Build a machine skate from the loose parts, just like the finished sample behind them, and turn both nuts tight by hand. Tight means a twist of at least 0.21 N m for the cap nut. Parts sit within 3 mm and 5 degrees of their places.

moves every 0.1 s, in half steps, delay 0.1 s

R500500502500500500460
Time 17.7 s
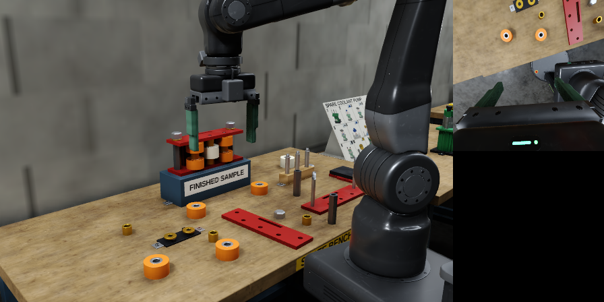C516 R499550439500600500587500549110e585458442

R503502508500500500460
R508502519500502500460
R516506543500504500500
R524512568500506500460
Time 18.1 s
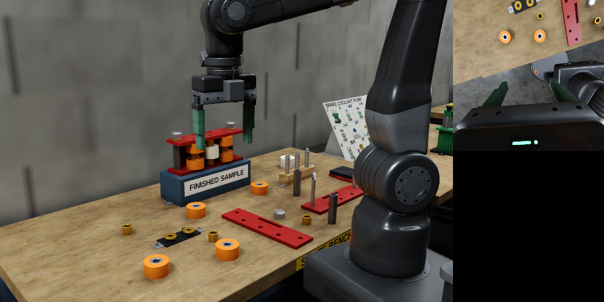C516 R500551442500600500588500548079e585458442

R532514588500506500463
R535514597500506500500
R535516599502508500500
R535518601502508500500
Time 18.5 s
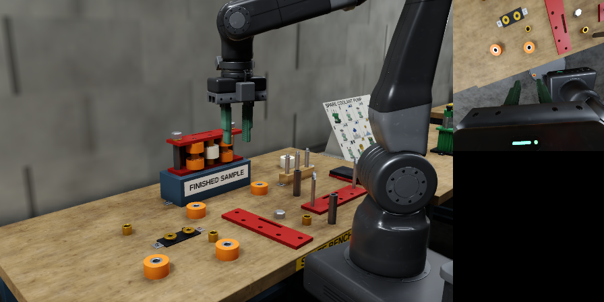C516 R506554461500600499590500544033e588458441

R535516601502508500500
R535516601502508500500
R535516601502508500500
R535516601502508500500
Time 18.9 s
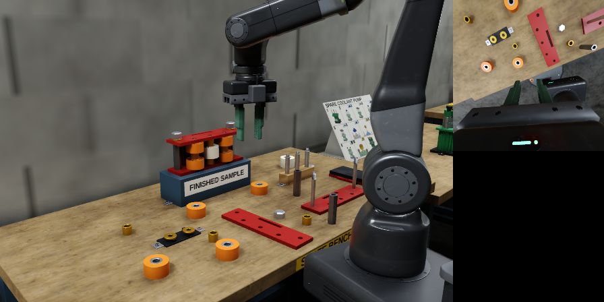C516 R514558483500600499593501538033e585458440

R535516601502508500500
R535516601502508498500
R535518601502506498500
R535516601502506500500
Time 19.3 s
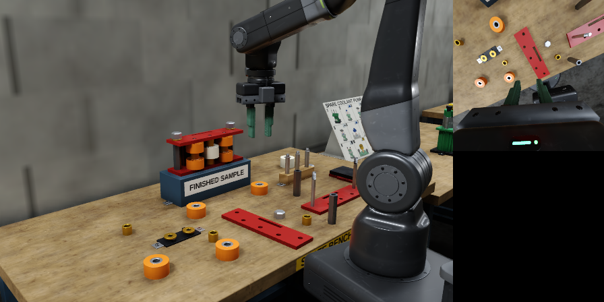C516 R522562505500600499595500532033e577458444

R535516601502508500500
R535516601502508500500
R535516601502508498500
R535516601502508498500
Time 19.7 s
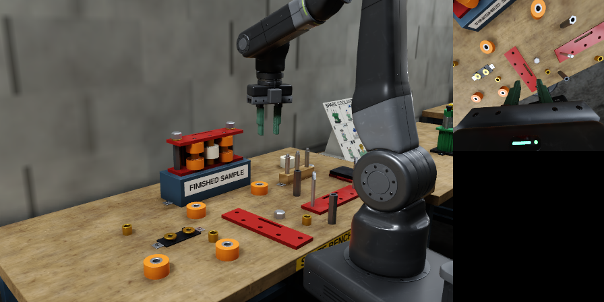C516 R529565527499600499596501527033e568460456

R535516599502508500500
R535516599502508500500
R535516599502508500500
R535518599502508500500
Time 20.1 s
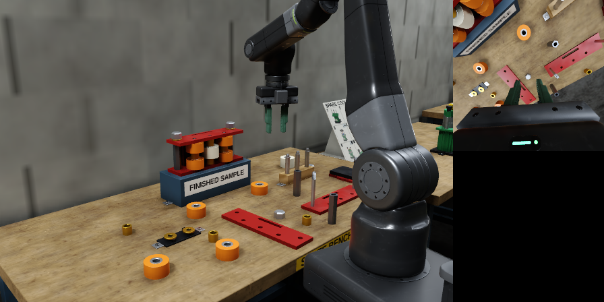C516 R537569550500600499598500521033e563464471

R535516599502508500500
R535516599502506498500
R535516599502506498500
R535516597502508500500
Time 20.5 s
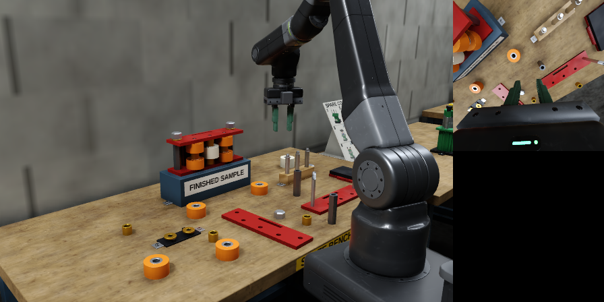C516 R544572569500600499599500516033e560471489

R534516595502508500500
R534516595502508500500
R529522584500508500500
R524532566
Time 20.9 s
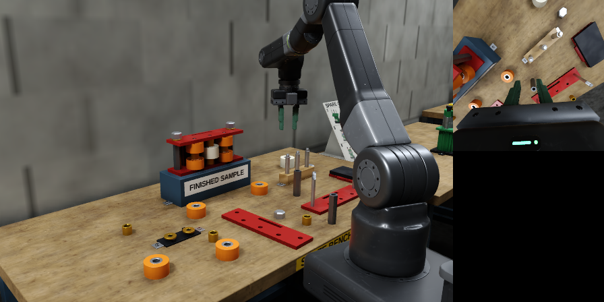C516 R552577594500600500600500509033e561482506

R516534541502502500500
R508528517502502500500
R502516504
hold
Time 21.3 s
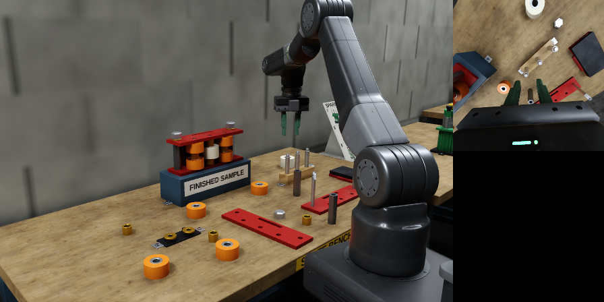C516 R555584602500600499600500507033e561490516

hold
hold
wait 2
R497496494
hold
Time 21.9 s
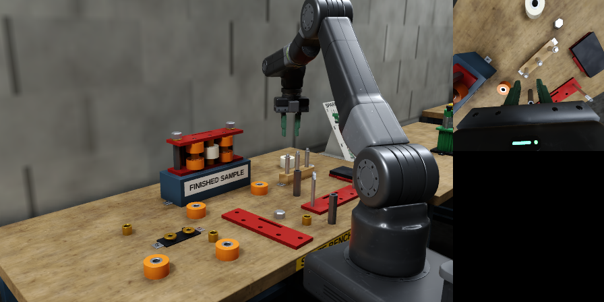C516 R555584602500600500600500507033e561490516

hold
hold
R500512496
R497526494
R495544492
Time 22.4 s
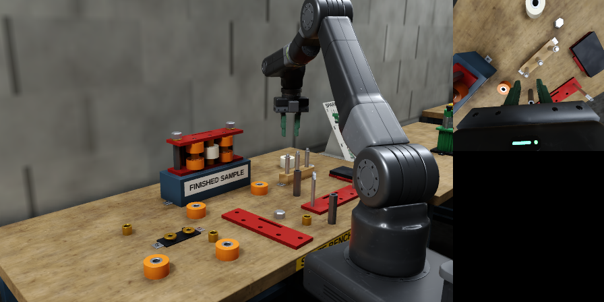C516 R555584601500600500600500507033e561490516

R493554491
R493558491
R495556492502500502500
R499554494
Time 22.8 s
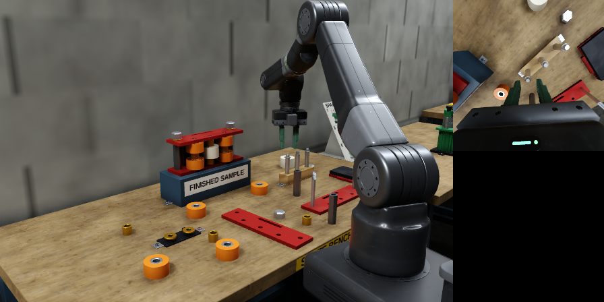C516 R553597600500600500600500507033e559493519

R502550498
R500540498
R500528498
R500514498
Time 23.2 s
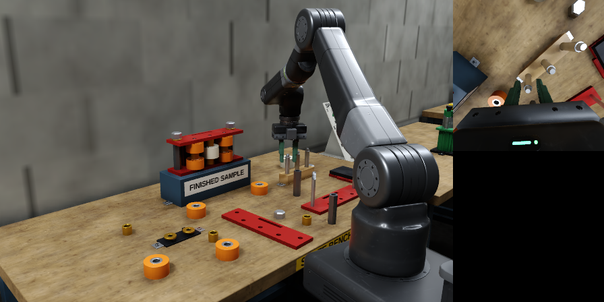C516 R553608600500600500600500507033e558498522

hold
hold
R500496498500500500467
hold
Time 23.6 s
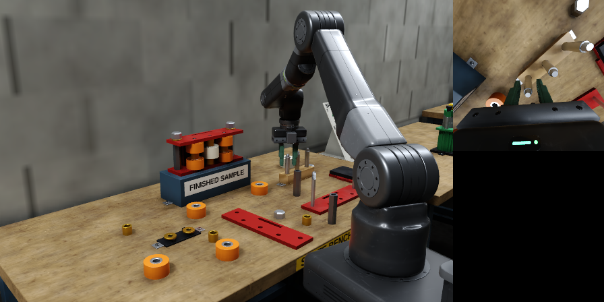C516 R553610600499600500600500507033e558498523

hold
hold
hold
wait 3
R500486498
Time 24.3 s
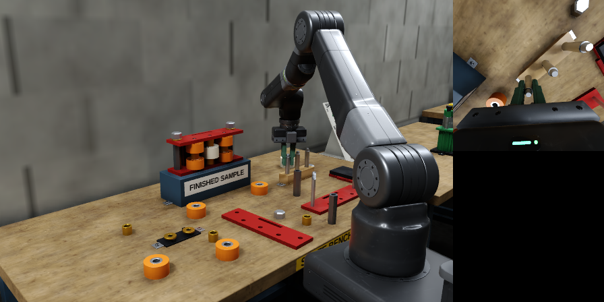C516 R553610600499600500600501507016e558498523

R500472496
R500446496
R501424492
R508418479500498498500
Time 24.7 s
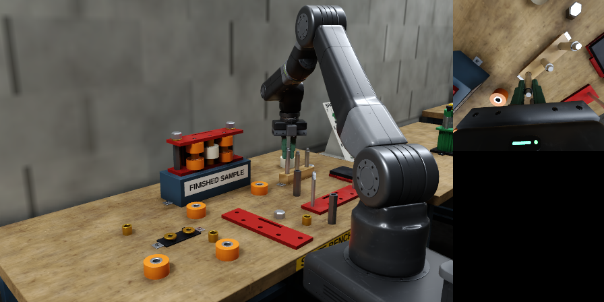C516 R553602599499600500600501507016e559495520

R517424462500496498500
R525436442500494500500
R533448423500492500500
R537462414498490500500
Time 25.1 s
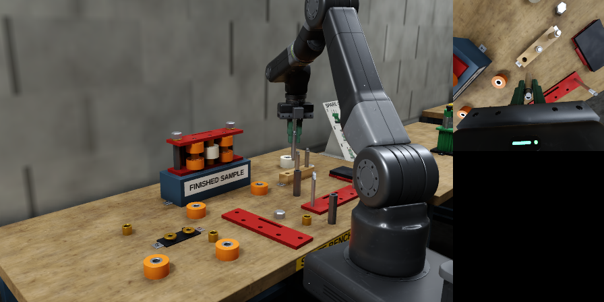C516 R558586590500600501599500511016e562484510

R538472412498490500500
R538486410500490500500
R540496406500490500500
R540508406500490500500
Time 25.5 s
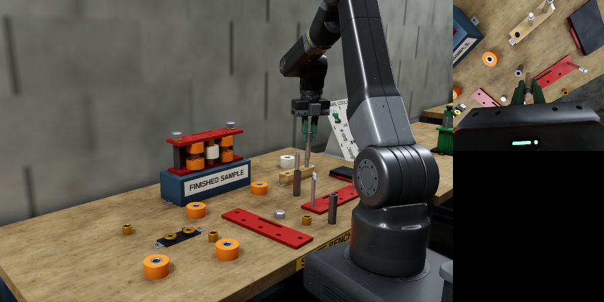C516 R566582570500600501598500519016e568473494

R540520410498490498500
R537530416498490498500
R532540425500490500500
R523550444500494500500
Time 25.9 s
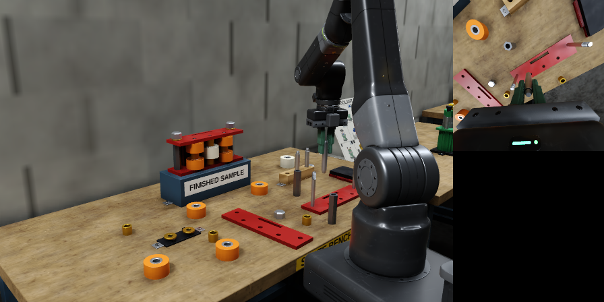C516 R574586553500600500597500525016e572467483

R515554465500496500500
R507544483
R501530494
R500514498
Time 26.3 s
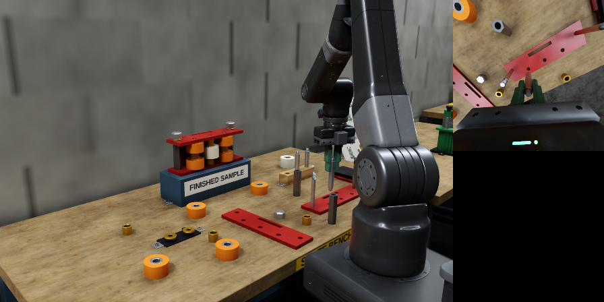C516 R578598545500600500596500529016e573468485

hold
hold
R500506498
R500518498
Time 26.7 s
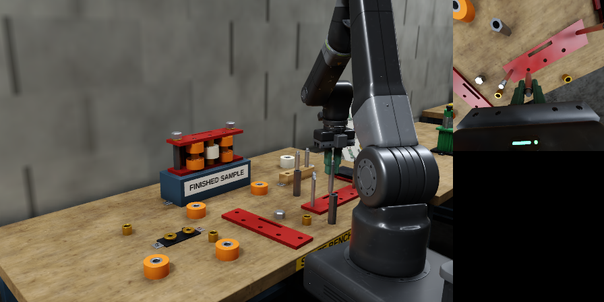C516 R578600545500600500596500529016e572468487

R498530500
R498536500
R500532498
R500524498
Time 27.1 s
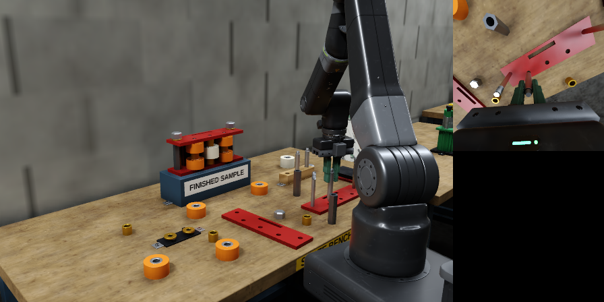C516 R577607545500600500596500529016e571471492

R500516498
R500510498
R500504498
hold
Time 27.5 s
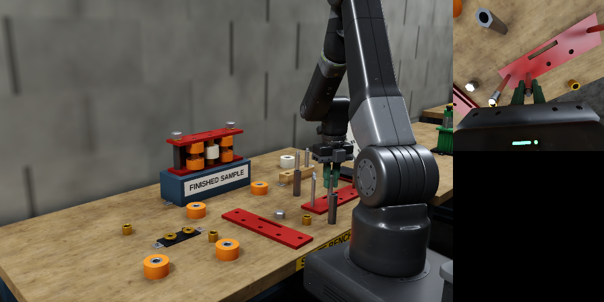C516 R577610545500600500596500529016e570473496

hold
R500500498500500500513
hold
hold
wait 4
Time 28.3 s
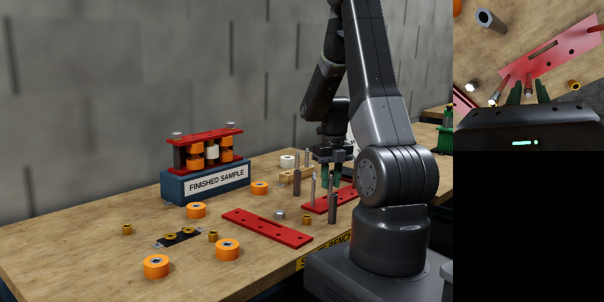C516 R577611545500600500596500529029e570473496

hold
R500486498
R500470500500502500505
R499452508
R496442520500502500500
R490448545500504500500
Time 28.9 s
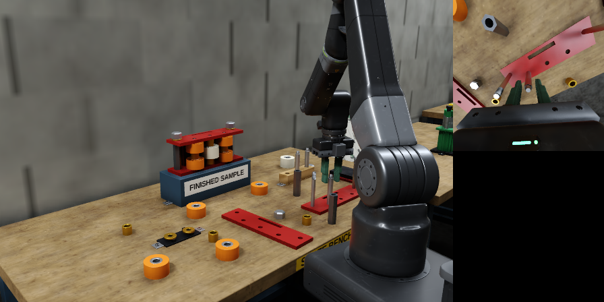C516 R577605546500600500596500528029e571471492

R482462570500506500500
R480476588500508500500
R478484596500510500500
R477488600500510500500
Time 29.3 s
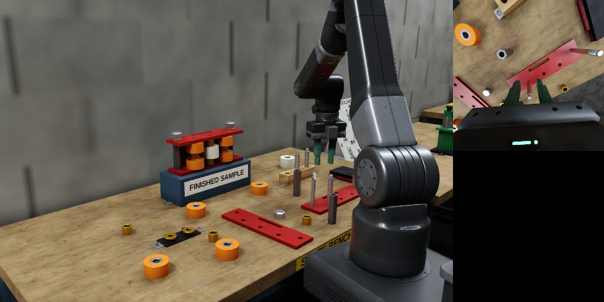C516 R575596558500600500597500525034e571472494

R477488600500510500500
R476488598500510500500
R478488598502510500500
R478488598502510500500
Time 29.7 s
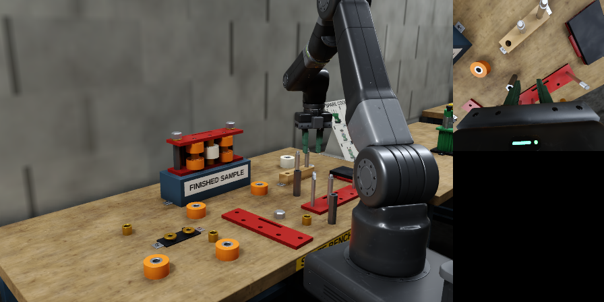C516 R569593583500600499599500516034e568481507

R478490594502510500500
R481504578502508500500
R487516557502506500500
R493520533
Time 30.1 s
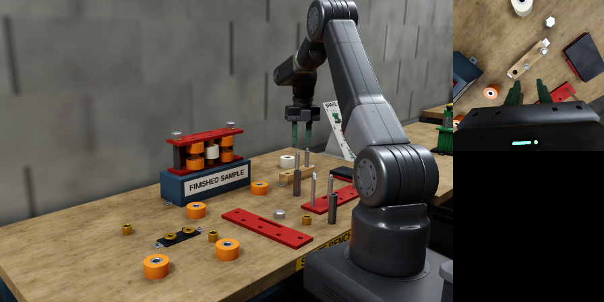C516 R564592604500600500600500509034e565493520

R497518512
R498510500
R500502498500502500500
hold
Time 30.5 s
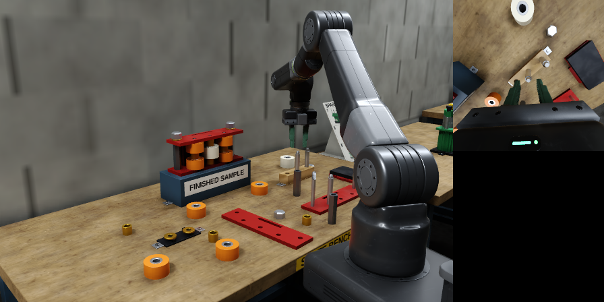C516 R563596609500600500600500508034e564498524

hold
R500506496
R500514496
R500526498
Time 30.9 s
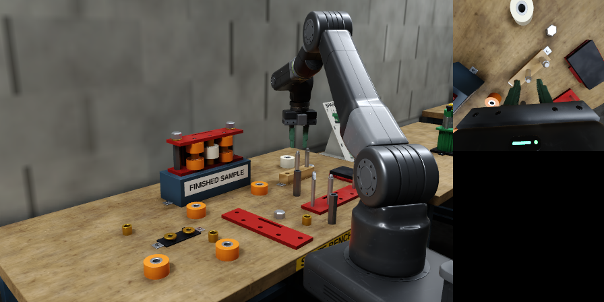C516 R563597609500600500600500507034e564499524

R500536498
R500542498
R498538498
R500530496
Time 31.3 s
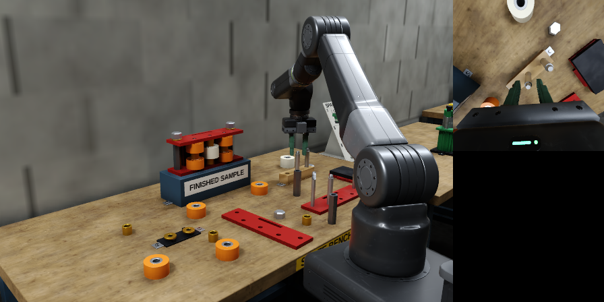C516 R563605609500600500600500507034e563502527

R500518496
R500506498
hold
hold
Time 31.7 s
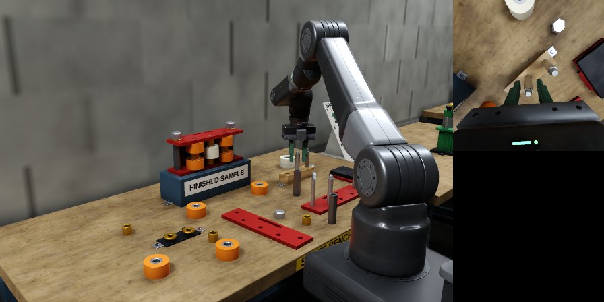C516 R563610609500600500600500507034e563504528

R500498498500498502467
hold
hold
hold
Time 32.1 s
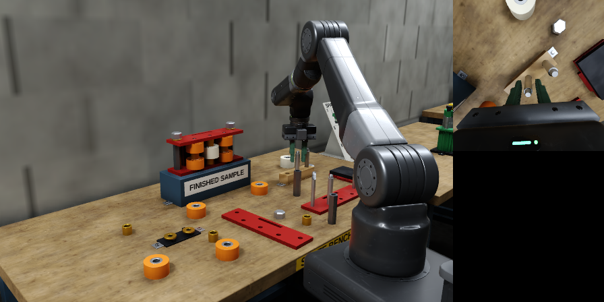C516 R563610609499600500600501508028e563504528

hold
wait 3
R500486496
R500470496
R500444496
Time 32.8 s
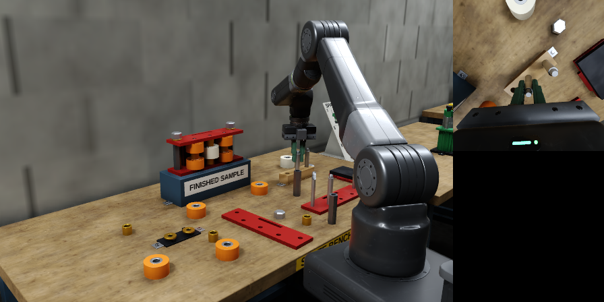C516 R563609609500600500600500508016e563504528

R503426490
R512430471
R522446452
R532470431
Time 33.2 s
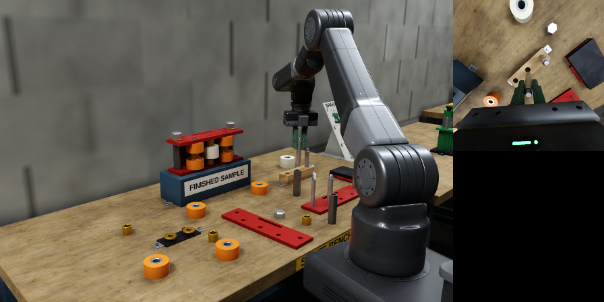C516 R564597607499600500600501508016e565496522

R539492416
R542504408
R544508406
R546510404
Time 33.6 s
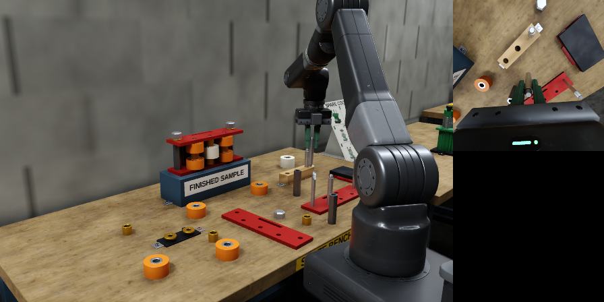C516 R573593589499600500600501508016e569484511

R544510404
R544510406
R542514410
R536522425
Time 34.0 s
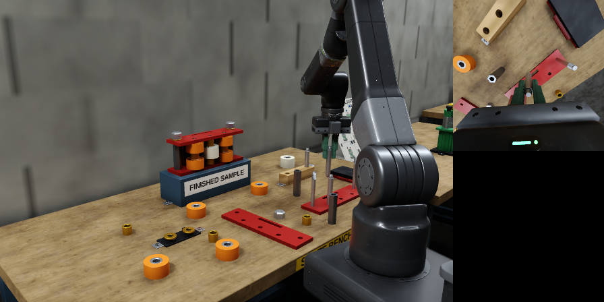C516 R583596568499600500600501508016e574475500

R525530442
R515528465
R507522483
hold
